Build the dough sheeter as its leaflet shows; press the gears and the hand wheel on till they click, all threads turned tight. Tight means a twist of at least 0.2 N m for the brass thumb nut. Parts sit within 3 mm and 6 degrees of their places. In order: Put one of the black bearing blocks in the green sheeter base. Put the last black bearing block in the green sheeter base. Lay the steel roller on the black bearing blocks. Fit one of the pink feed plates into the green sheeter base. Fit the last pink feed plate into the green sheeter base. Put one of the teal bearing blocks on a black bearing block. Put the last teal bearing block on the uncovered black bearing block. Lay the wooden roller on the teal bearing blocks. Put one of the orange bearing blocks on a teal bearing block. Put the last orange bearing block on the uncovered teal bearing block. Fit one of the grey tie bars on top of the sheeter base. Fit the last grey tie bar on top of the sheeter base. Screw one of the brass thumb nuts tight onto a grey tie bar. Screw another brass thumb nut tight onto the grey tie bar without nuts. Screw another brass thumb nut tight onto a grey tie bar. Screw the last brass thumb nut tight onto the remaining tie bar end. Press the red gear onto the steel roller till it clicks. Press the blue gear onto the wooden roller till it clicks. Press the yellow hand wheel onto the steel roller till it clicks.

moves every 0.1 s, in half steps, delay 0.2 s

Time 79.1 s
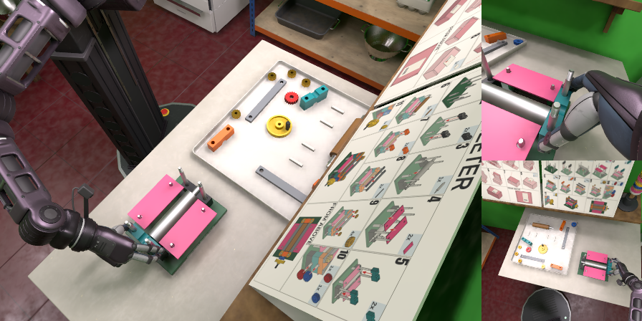C561 R442675302532588536576499435080t512490603i519589604m506589605r491536547l482535543e375617354

hold
hold
hold
hold
hold
hold
hold
hold
hold
Ri500502499
hold
hold
Ri501502499
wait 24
Ri500501499
hold
hold
hold
Ri501501499
Ri501501499
Ri501501499
Ri501501499
R502498504i501501499
R502484504i501501499
R502464504i501501499
R502442504i501502498
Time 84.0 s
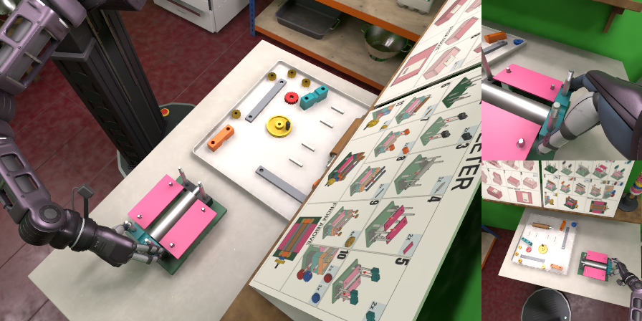C561 R442674302532588536576499435080t512490603i519589604m506589605r491536547l482535543e375616354

R503428505
R514428515500494500500i500503498
R537438535500488500500i500503498
R560456555500480500500t500499500i500502499r500499503l500498502
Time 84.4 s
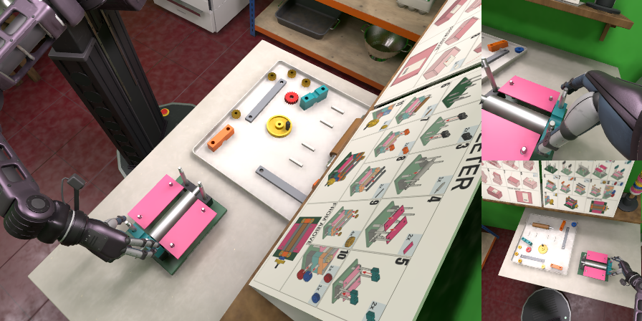C561 R443660304531588537578499437080t512490603i520588605m506589605r491536547l482535543e372609354

R577474572498474501500i500501500l500498504
R585488579498472501500r500498506l500499503
R587492582500472500500l500501504
R587494582500472500500r500500503l501500504
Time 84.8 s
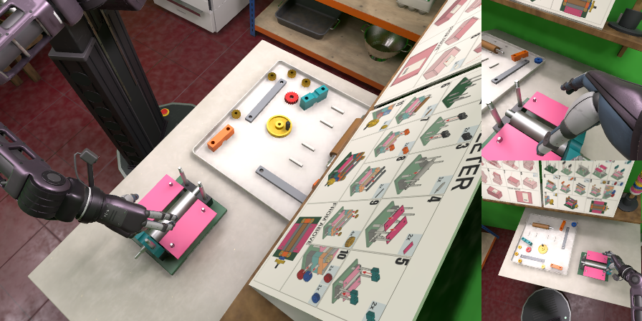C561 R458655318523588541587499451080t512489603i520589604m506589605r491534552l482533546e374605351

R588496584500472500500r500500502
R588500584498472501500r500500502
R588504584498472501500
R587508582498472501500
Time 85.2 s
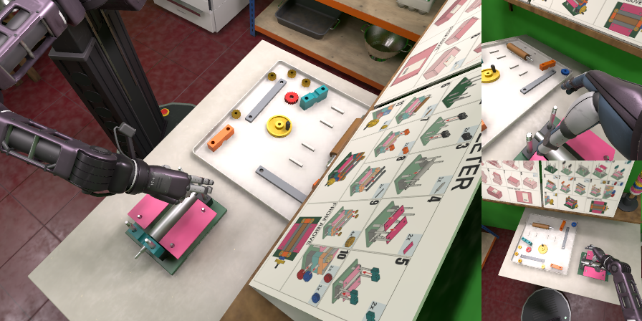C561 R473654333516589544594499467080t512489603i520589604m506589605r491534555l482533549e384602345

R587510582500472500500
R585512583500472500500
R585514583498472501500
R585516583497474499500
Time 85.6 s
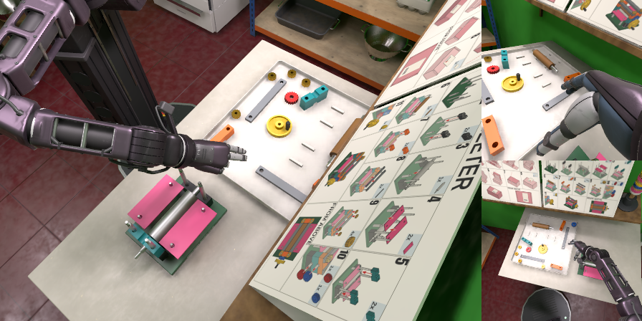C561 R489657349506589545599500486080t512489603i520589604m506589605r491534555l482533550e400600339

R585516583499474498500
R585516583500472500500
R585516583498472501500
R585516583497472499500
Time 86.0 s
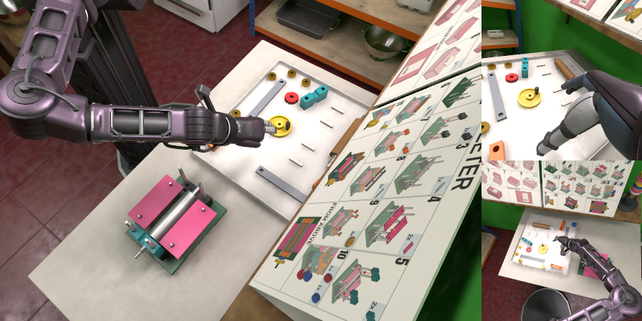C561 R506660365498589545600500505080t512489603i520589604m506589605r491534555l482533550e422599336

R582516582497474499500e616502524
R583516584499474498500e614508534
R583516584497474499500e609514543
R582516582497472499500e608522552
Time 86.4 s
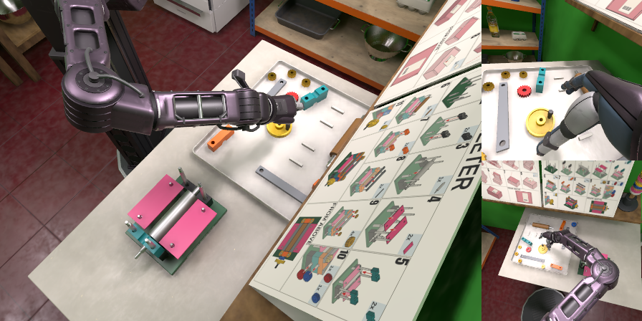C561 R523664382489590543597500524080t512489603i520589604m506589605r491534555l482533550e446599341

R582516582499472498500e603528561
R582516582499474498500e599532572
R581514581497474499500e596534584
R566522568497478499500e577536581
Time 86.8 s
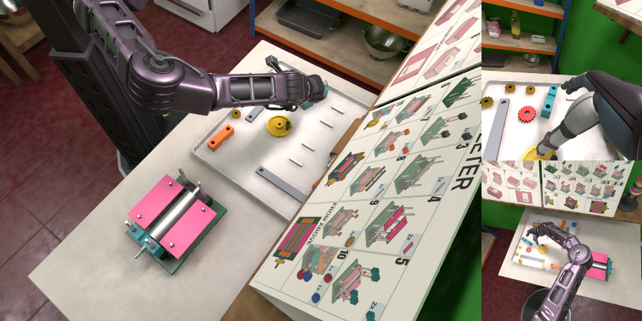C561 R539667398481590539590500543080t512489603i520589604m506589605r491534555l482533550e468605353

R541538547499486498500e553540563
R518536524
R505520506499498498500
hold
